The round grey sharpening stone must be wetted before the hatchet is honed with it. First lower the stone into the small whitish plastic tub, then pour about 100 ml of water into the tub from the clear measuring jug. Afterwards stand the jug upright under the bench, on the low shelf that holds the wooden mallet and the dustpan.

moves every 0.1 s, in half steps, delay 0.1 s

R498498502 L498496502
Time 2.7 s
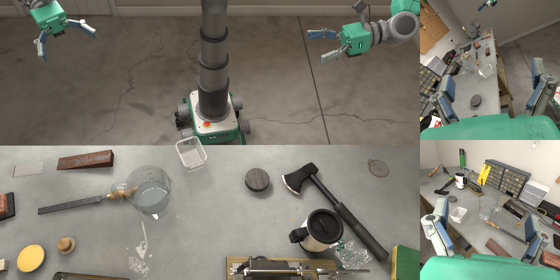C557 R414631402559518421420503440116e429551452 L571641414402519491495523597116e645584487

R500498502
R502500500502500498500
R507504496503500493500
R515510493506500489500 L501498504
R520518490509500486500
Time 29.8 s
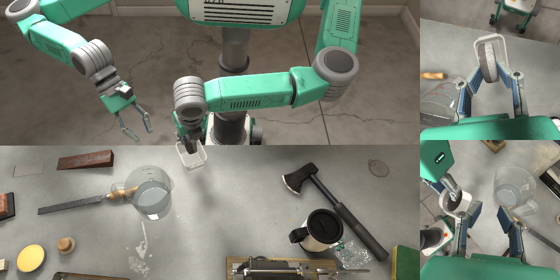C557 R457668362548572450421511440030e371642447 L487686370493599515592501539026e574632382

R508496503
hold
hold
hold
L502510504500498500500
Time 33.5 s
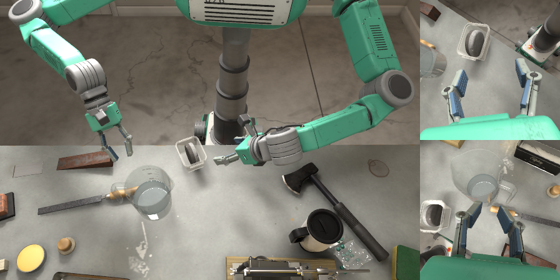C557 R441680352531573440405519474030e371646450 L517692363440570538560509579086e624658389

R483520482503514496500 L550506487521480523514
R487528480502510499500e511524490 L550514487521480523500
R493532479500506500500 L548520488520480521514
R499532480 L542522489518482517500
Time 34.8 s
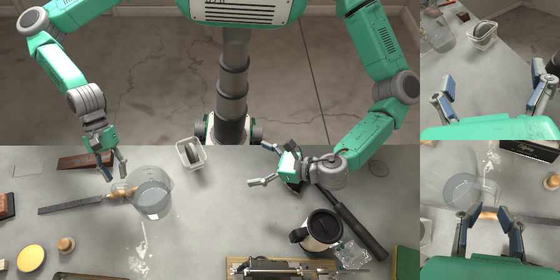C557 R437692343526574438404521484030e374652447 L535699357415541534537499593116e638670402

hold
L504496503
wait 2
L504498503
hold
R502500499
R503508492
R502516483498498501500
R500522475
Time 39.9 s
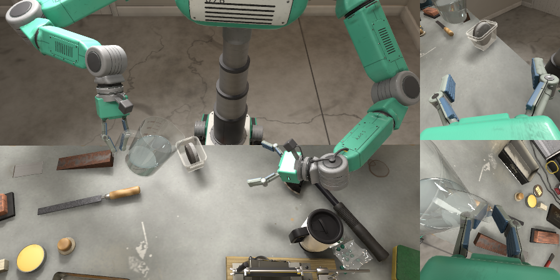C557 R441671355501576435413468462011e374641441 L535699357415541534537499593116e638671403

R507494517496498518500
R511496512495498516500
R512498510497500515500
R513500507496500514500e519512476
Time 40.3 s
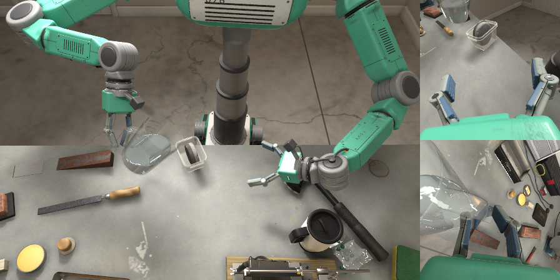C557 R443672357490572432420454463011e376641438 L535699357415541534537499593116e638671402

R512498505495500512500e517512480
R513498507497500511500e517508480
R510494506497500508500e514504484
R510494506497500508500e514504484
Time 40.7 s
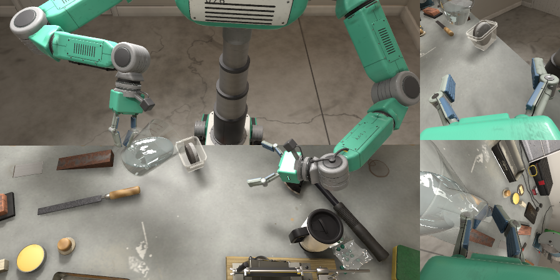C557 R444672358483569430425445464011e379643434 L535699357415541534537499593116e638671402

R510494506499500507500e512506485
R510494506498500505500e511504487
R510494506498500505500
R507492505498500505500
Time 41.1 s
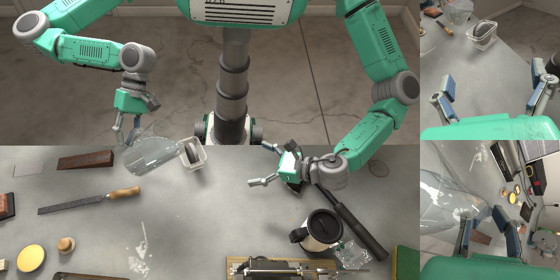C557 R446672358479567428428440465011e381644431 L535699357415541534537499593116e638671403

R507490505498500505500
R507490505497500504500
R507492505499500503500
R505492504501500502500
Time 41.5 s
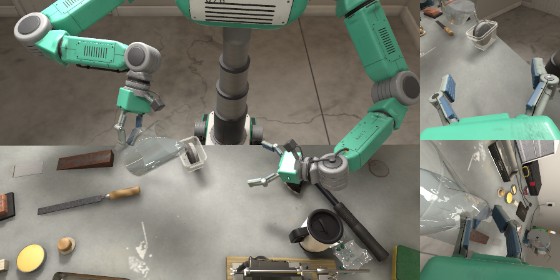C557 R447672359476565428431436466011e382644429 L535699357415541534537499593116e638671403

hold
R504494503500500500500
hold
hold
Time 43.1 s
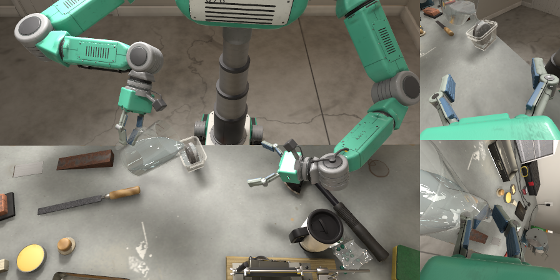C557 R447672359475564428432435466011e383644429 L535699357415541534537499593116e638671403

hold
hold
hold
hold
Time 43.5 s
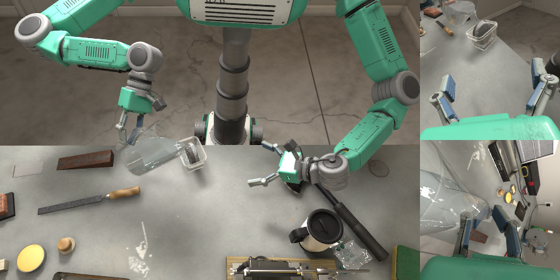C557 R447672359475564428432435466011e383644429 L535699357415541534537499593116e638671403

hold
hold
hold
hold
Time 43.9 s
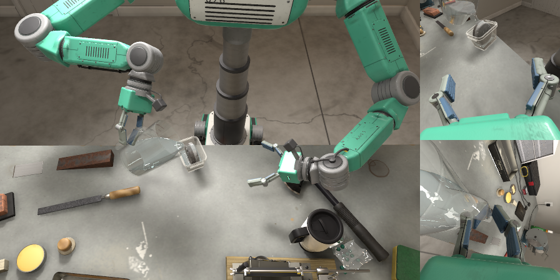C557 R447672359475564428432435466011e383644429 L535699357415541534537499593116e638671403

hold
hold
hold
hold
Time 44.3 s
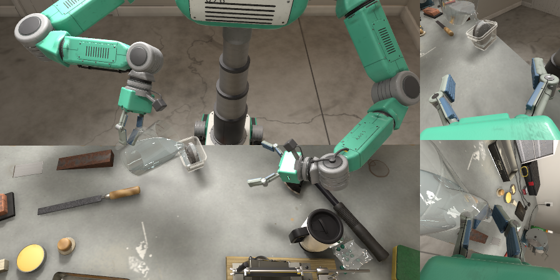C557 R447672359475564428432435466011e383644429 L535699357415541534537499593116e638671403

hold
hold
hold
hold
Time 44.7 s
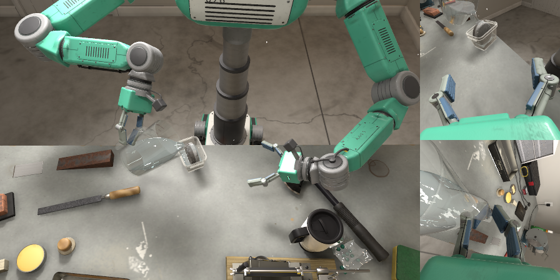C557 R447672359475564428432435466011e383644429 L535699357415541534537499593116e638671403

hold
hold
hold
hold
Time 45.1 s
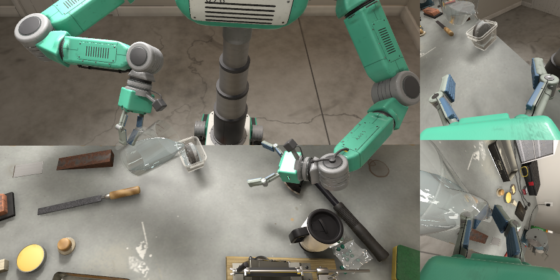C557 R447672359475564428432435466011e383644429 L535699357415541534537499593116e638671403

hold
hold
hold
hold
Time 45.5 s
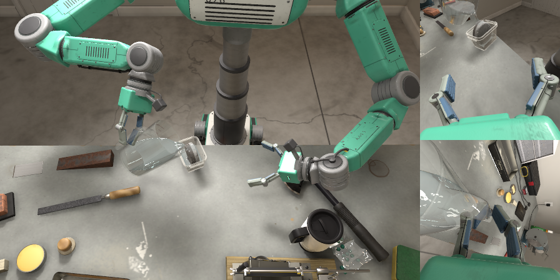C557 R447672359475564428432435466011e383644429 L535699357415541534537499593116e638671403

hold
hold
hold
hold
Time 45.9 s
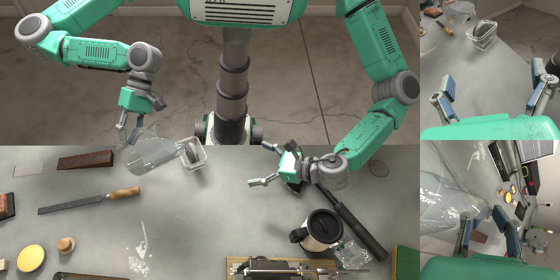C557 R447672359475564428432435466011e383644429 L535699357415541534537499593116e638671403

hold
R504492503498500501500
hold
R505490504498498501500
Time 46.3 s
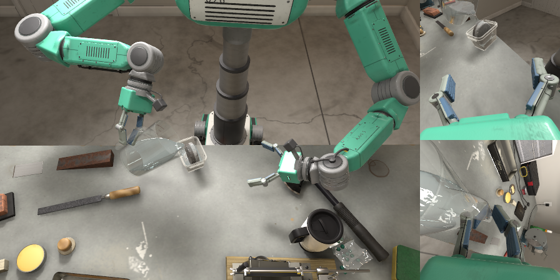C557 R447671359474564427432434467011e383644428 L535699357415541534537499593116e638671403

R505490504499498503500
R505490504499500503500
R506490503499500503500
R506490503499500503500
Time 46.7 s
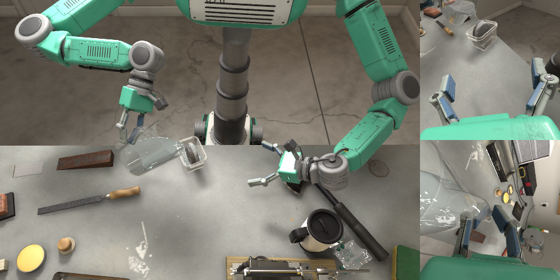C557 R448670359473562426434432467011e384644428 L535699357415541534537499593116e638671403

hold
R503494505
hold
hold
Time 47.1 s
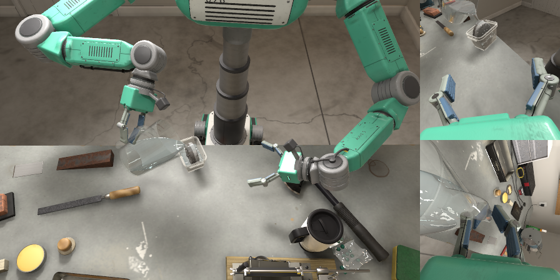C557 R448670359472562426435432467011e384644427 L535699357415541534537499593116e638671403

hold
hold
hold
R502494504498500501500
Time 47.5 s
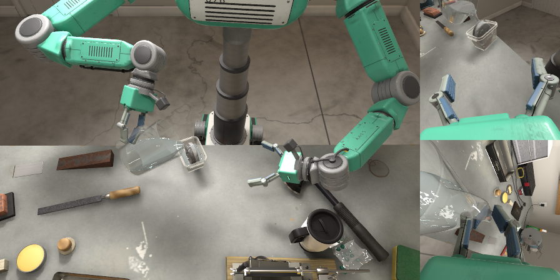C557 R448670359472562426435432467011e384644427 L535699357415541534537499593116e638671403

hold
hold
R502494504501500497500
hold
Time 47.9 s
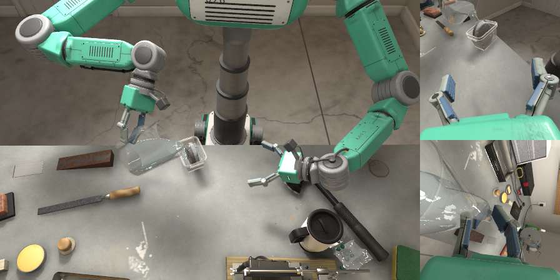C557 R448670359472561426435431467011e384644427 L535699357415541534537499593116e638671403

R499496503501500497500
R496500502502500495500
R494502501503500492500
R494502501503500489500
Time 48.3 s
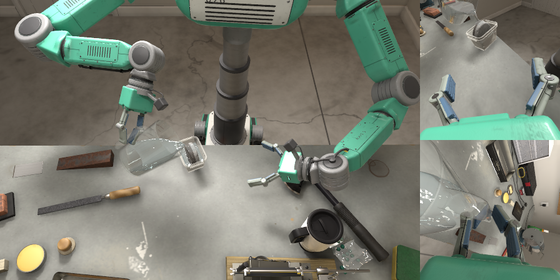C557 R447671359475563427433434466011e382644429 L535699357415541534537499593116e638671403

R491500500504500486500
R490498498505500484500
R488496499505500484500
R488494499505500484500
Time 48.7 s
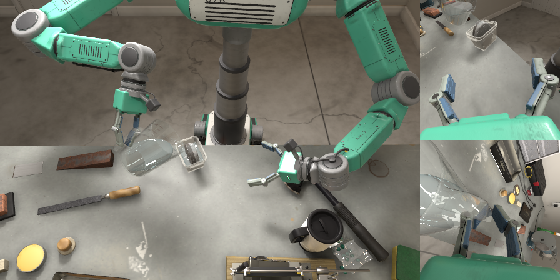C557 R444672358482568429426443464011e379643433 L535699357415541534537499593116e638671403

R491492500505500484500
R494490501503500485500
R496490502502500490500
R499492503502500495500
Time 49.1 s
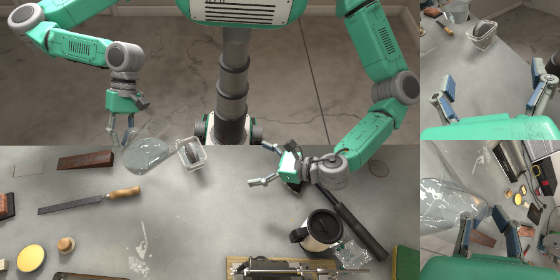C557 R442672357489572431421452463011e376642437 L535699357415541534537499593116e638671403

hold
hold
hold
hold
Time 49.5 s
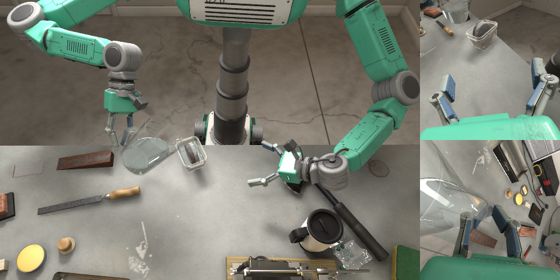C557 R442671357489572431420452463011e376641437 L535699357415541534537499593116e638671403

hold
hold
hold
hold
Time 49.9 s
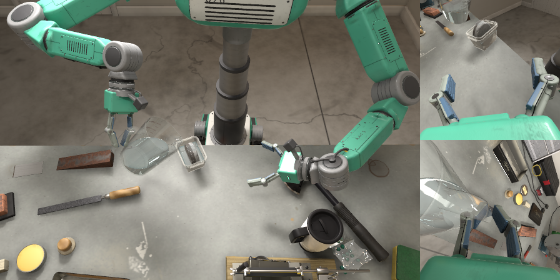C557 R442671357489572431420452463011e376641437 L535699357415541534537499593116e638671403

R502494504
hold
hold
hold
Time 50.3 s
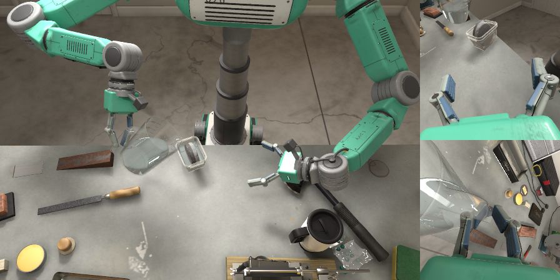C557 R442671357489572431420452463011e376641438 L535699357415541534537499593116e638671403

hold
hold
hold
hold
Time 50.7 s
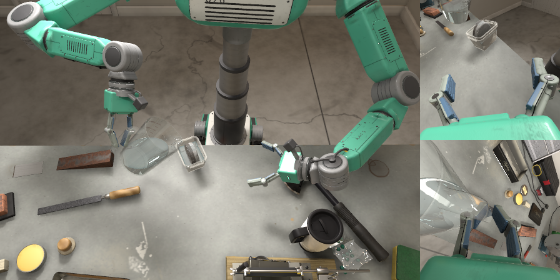C557 R442671357489572431420452463011e376641438 L535699357415541534537499593116e638671403

hold
hold
hold
R498498510503500492500 L504486503
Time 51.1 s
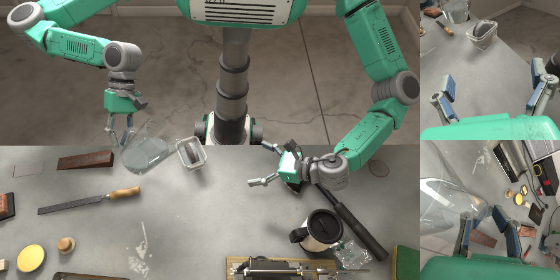C557 R442671357489572431420452463011e376641438 L535699357415541534537499593116e638671403

R491500518504502486500 L504474503499498498500
R486500525504502482500 L504462503497496495500
R483502532505502479500 L503456505499496494500
R478506536507502474500e474496559 L504448503499496494500
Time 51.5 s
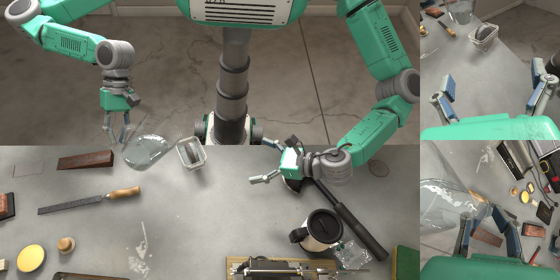C557 R439673361497575434415464462011e371640446 L535692357416544532535499594116e640667402

R476508540509502470500 L504442503498496492500
R474510545510504468500 L505434504498496492500
R475510547508504469500 L505432504498496492500
R476514553509504470500 L508428503498494492500
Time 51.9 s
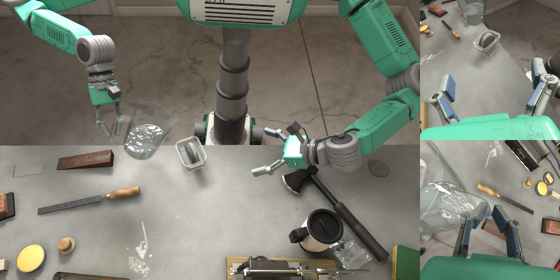C557 R433676370514578439408487463011e365636463 L536679358418550528532498595116e643659399

R477520560509504470500 L508422503497494490500
R481526567507504471500 L509414504497494490500
R484532572507504474500 L510408506496492488500
R487538577508506476500 L510406506496492488500
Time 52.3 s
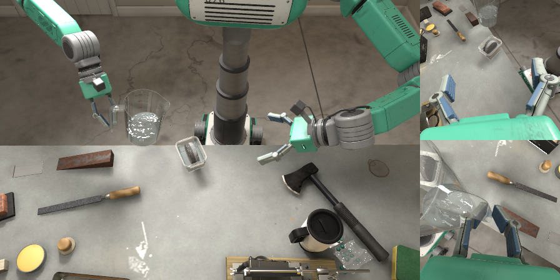C557 R428683384528577442406508466011e362627481 L537662358421557523526498597116e647647397

R488546576506506477500 L509404504498492488500e495446482
R491556568505504479500 L511406503498492488500
R494564557505502484500 L509410504496494488500
R497576542505502488500 L509418504497494490500
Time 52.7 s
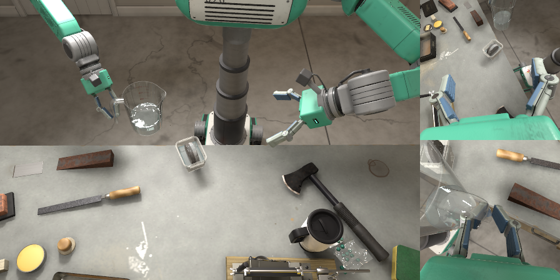C557 R426696398536574443407522470011e363620493 L539642359425565517520498598116e646635394

R500586530504502491500 L509426504499494489500
R503594519 L508430503500494491500
R504598512502500495500 L506432503498496492500
R506602508 L507436505498496492500
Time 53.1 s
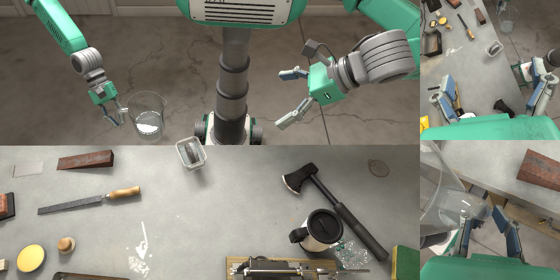C557 R425717402538573444408526471011e362628487 L540627359430570513516498599116e645624392

R508602507 L509436504498494492500
R515598508 L509438504498494492500e482464491
R522590507 L507442505496496493500
R533578507e518578479 L506448503497496495500
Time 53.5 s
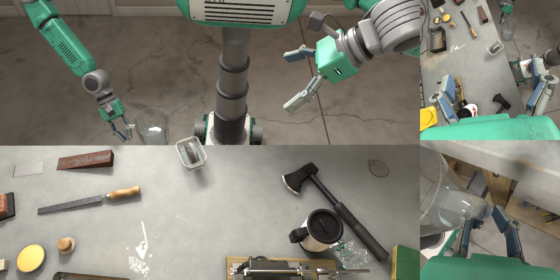C557 R427739402538573444408526471011e364642478 L541614359434574509512499599116e642615391

R548560506501502497500e521576484 L506450503499496494500
R566540506501504497500 L507458505499498494500
R585522503 L507464505498498496500
R597512503501502497500 L506472503498498496500
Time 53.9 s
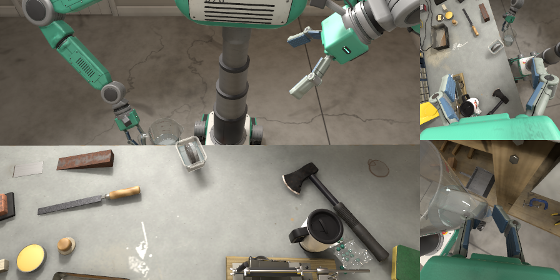C557 R440751402537573443407525473011e369657474 L541605359437577507509499600116e640609390

R606506503500504496500 L506472503
R608502504 L506474503501498497500
R611500505502502495500 L505474504498498496500
R608500504503504496500 L505474504498498496500
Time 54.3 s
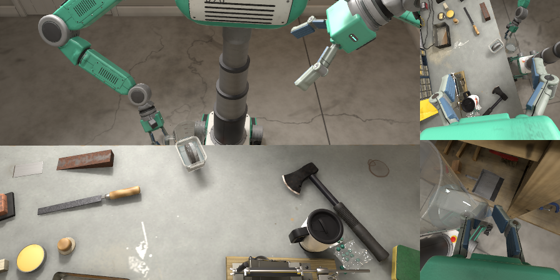C557 R463753402535573442406525475011e378673467 L542600360438579505508499600116e638604390

R608500504e562574472 L505476504499498498500
R607500505500502496500e567570476 L505476504499498498500
R602500505500504496500 L504476503498498496500
R590498502 L504476503
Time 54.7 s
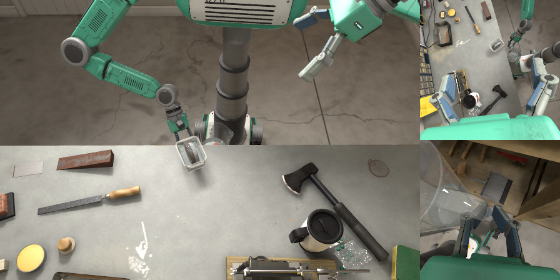C557 R486754402533574441406525478011e392688461 L543595360440580504507500600116e636600391

R579498504500502496500 L502482504501498497500
R560498502 L502486504
R548498504 L502488504499498498500
R524496503 L502490504
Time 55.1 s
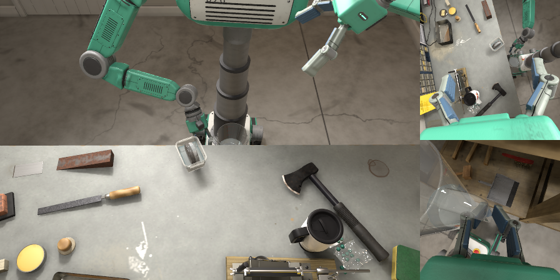C557 R500755403532573440405525480011e403696457 L543592360441581503505500600116e635598391

R508494503
hold
hold
R499494503500500496500
